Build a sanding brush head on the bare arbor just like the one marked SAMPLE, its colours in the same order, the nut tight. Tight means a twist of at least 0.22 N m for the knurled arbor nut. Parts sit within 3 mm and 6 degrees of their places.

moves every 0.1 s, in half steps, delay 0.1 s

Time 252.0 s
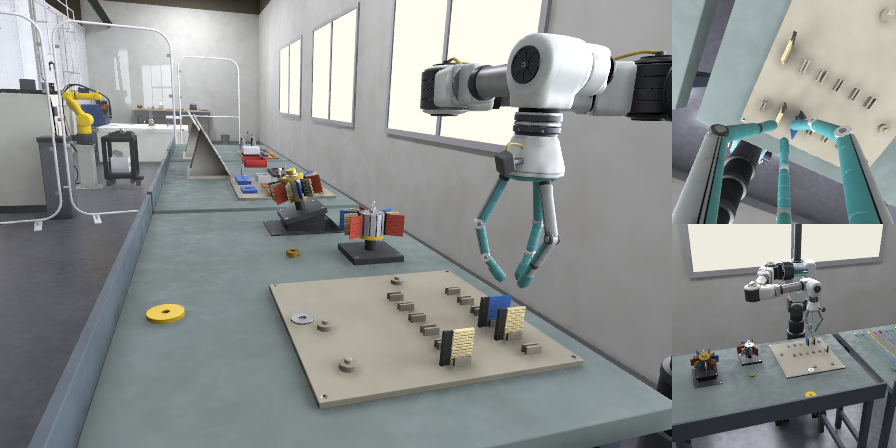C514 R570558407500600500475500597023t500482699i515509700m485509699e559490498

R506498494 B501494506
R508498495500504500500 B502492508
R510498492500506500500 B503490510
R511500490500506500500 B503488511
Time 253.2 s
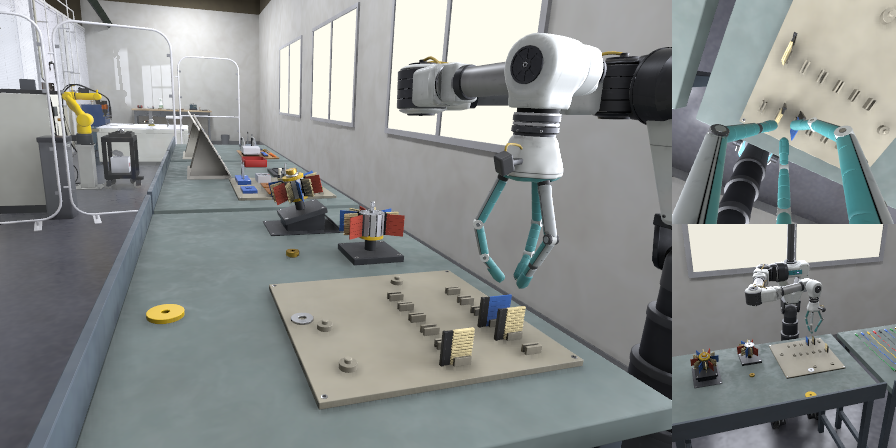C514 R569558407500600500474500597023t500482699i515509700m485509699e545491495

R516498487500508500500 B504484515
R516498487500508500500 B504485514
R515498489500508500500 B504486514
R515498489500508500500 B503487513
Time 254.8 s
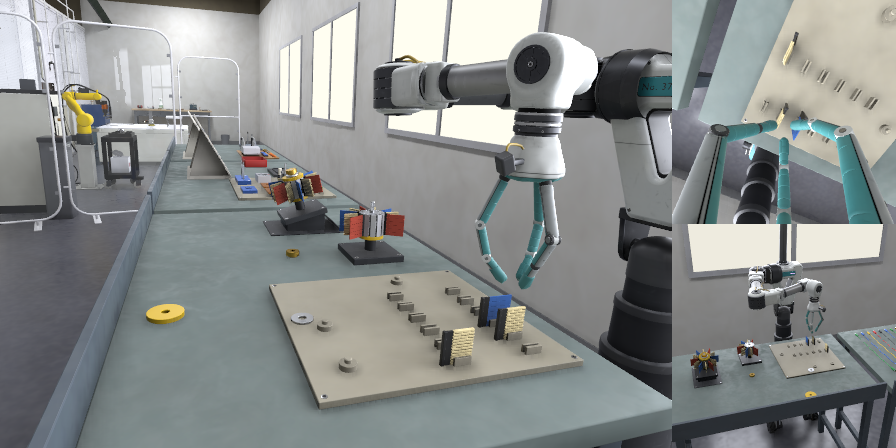C514 R570558406501600500475500597023t500482699i515509700m485509699e534491490

R507526496501494501500
R508536494501490501500
R508536494500490503500
R507526496
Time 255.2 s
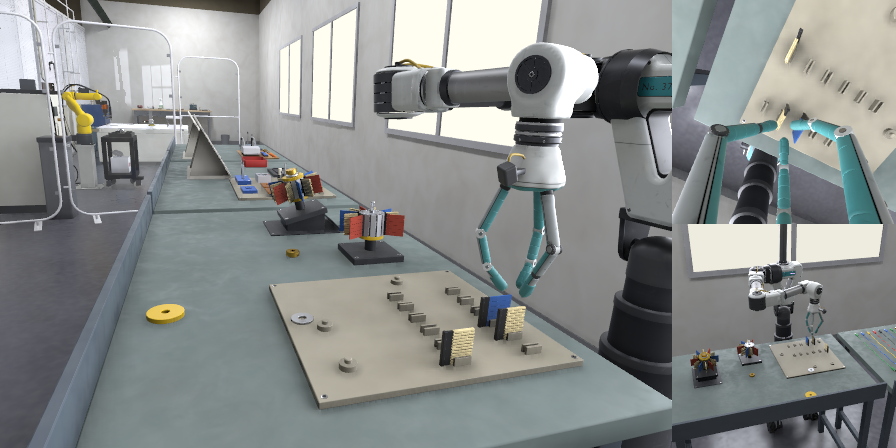C514 R570562406500600500472500596023t500482699i515509700m485509699e534493489

hold
hold
hold
hold
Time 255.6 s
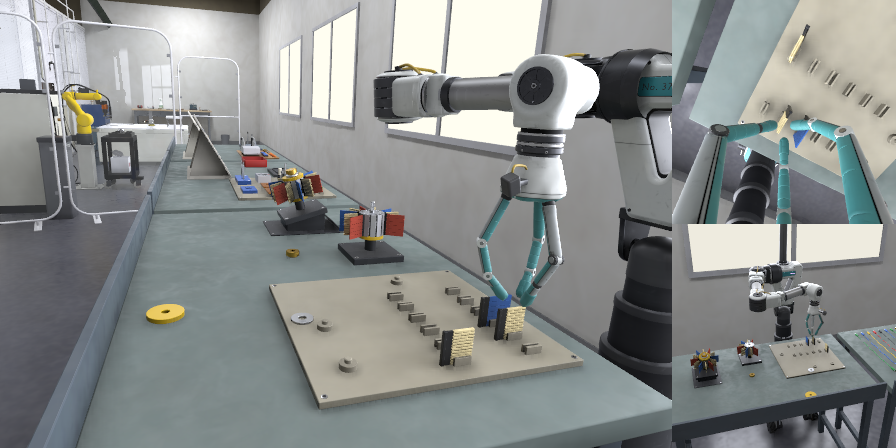C514 R571565405500600500469500595023t500482699i515509700m485509699e534495489

R504514498t500502500i497498500m502499500
R507530498500502500500t500504500i495497500m504498500
R507534498t500504500m504498500
R506526497t500504500i495497500m504498500
R504514498t500504500i495497500m504497500
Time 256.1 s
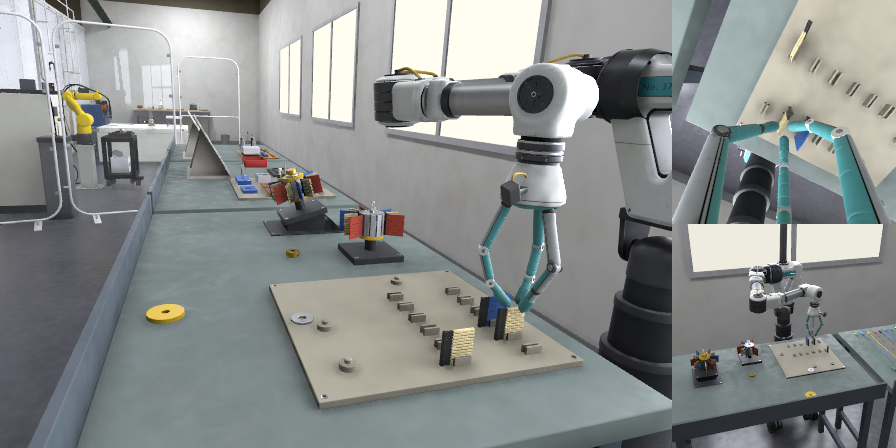C514 R571568405500600500470500595015t500485699i511507700m488507699e534497489

Rt500504500i495497500m504497500
R503502500t500504500i495497500m504497500
Rt500499500i500499500m504497500
Rm505497500
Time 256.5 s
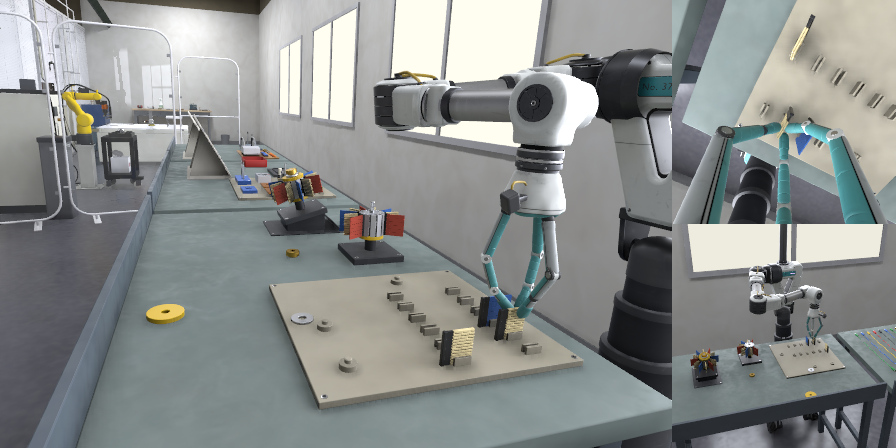C514 R571570405500600500470500595005t500489700i506504700m492505700e534498489

Rt500502500i498498499m501499500
Rt500509498i489494496m508495496
R501496499t500515495i481490492m515491492
R501490499t500518493i478487489m521488489
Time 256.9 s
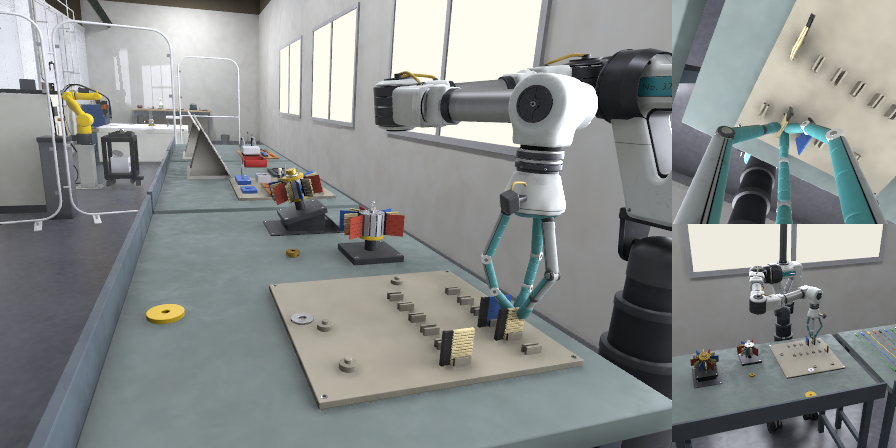C514 R571570405500600500470500595003t500489700i505503700m495503700e534498489

R501478499m519488490
R503452500i479487489m520488490
R503424500
R501386501500502500500
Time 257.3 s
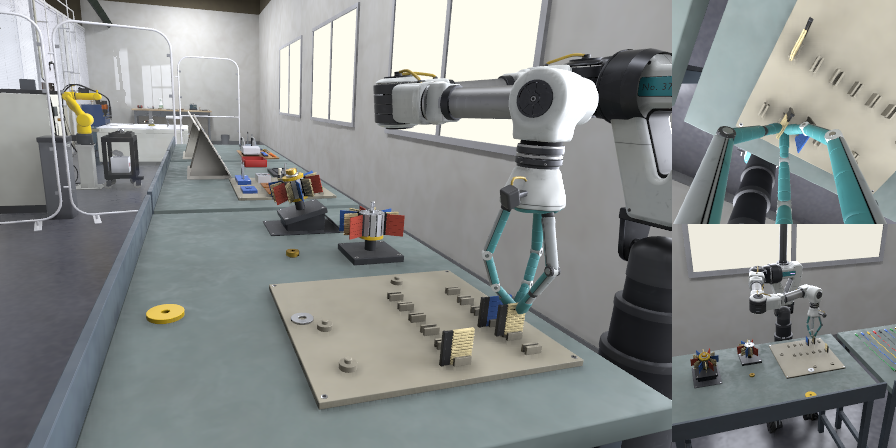C514 R571567405500600500470500595000t500490699i504503699m496503699e534497489

R496362510500508500500
R477366542501530499500
R458388581501554499500e501432596
R436424615501580499500e505454644
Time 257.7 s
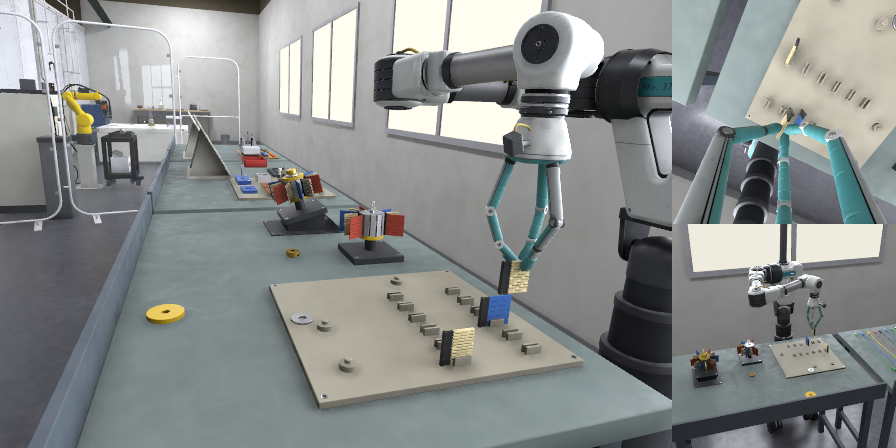C514 R570549407500600499474500597000t500490699i504503699m496503699e534486490

R423452639500594500500e516470673
R418472650500602500500e530484679
R416480652503606500500e540492683
R416484652503606500500e553498678
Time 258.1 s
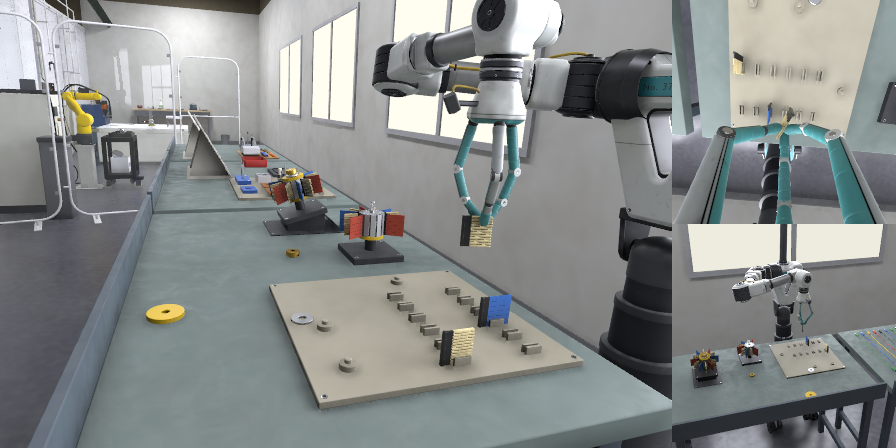C514 R559540426500600499519501598000t500490699i504503699m496503699e535480514

R416484651503606500500e564502666
R416484651503606500500e574504662
R415484653501606501500e583506651
R415484653501608501500e587508636
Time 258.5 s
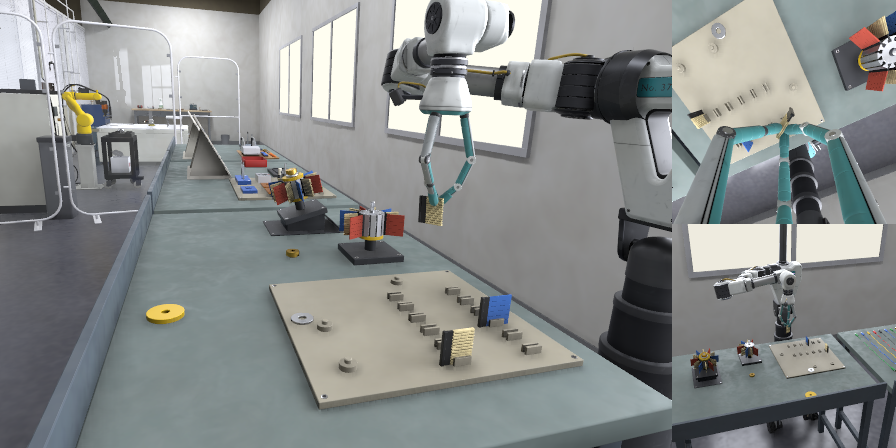C514 R546538449500600499568500573000t500490699i504503699m496503699e544480540

R416484654501606501500e591510626
R416484651503606500500e586510607
R417488647503602500500e581512592
R432508625503586500500e569514573
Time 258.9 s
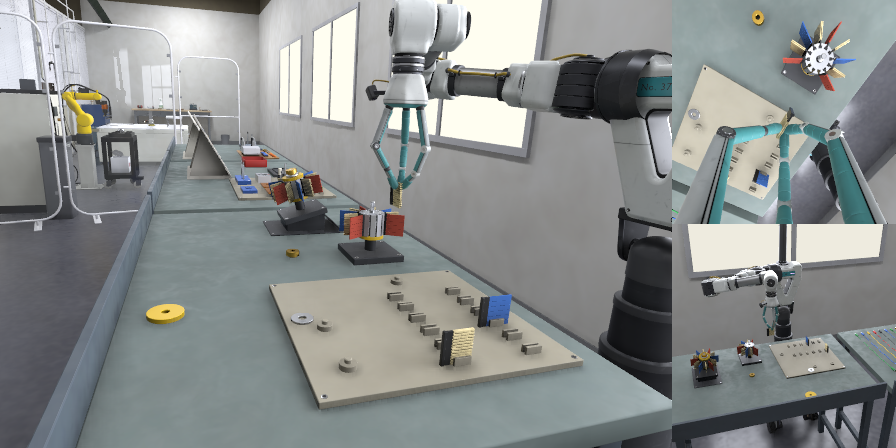C514 R532536473500600499597500525000t500490699i504503699m496503699e557481560

R450530595501566501500
R471550558501542501500
R487558529
R496546510
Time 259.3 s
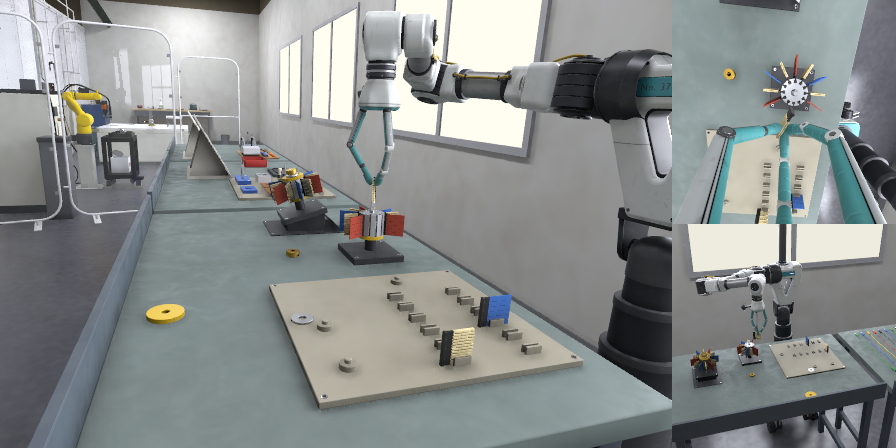C514 R523539490501600499599499485000t500490699i504503699m496503699e566483569

hold
hold
hold
hold
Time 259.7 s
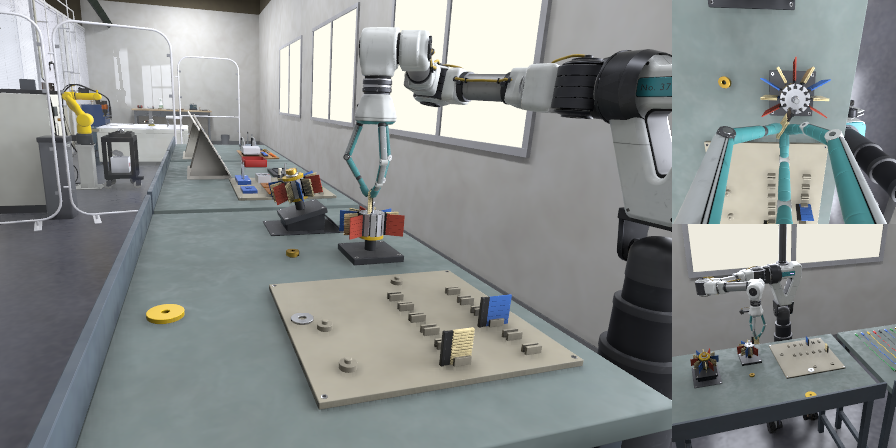C514 R522545492500600500598500481000t500490699i504503699m496503699e567485570

hold
R503500494
R501504490
R501508490
R501508493
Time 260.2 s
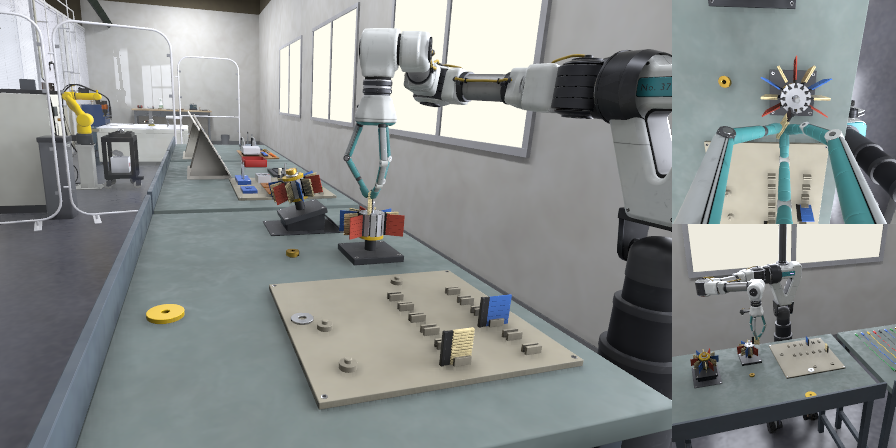C514 R522545491500600500598500481000t500490699i504503699m496503699e567485570

R503510497
R504508498
R504506498
hold
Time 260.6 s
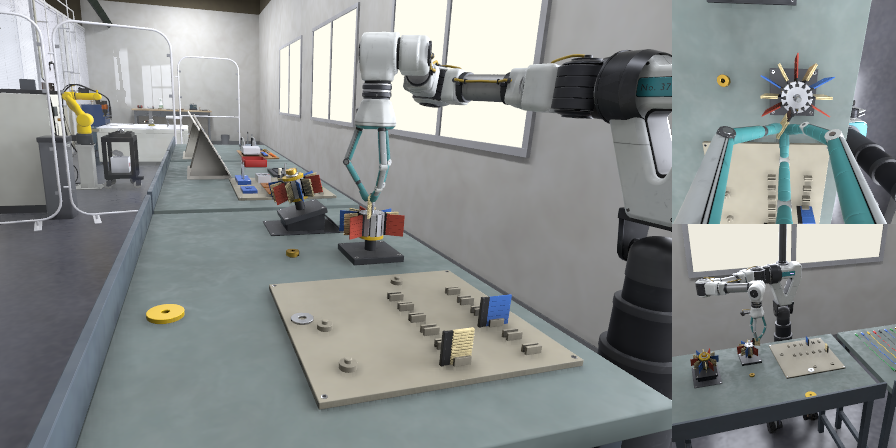C514 R522547491500600500598500481000t500491699i504503699m496503699e567485569

hold
R501498499
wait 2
R504512498501498501500
R506528497503498503500
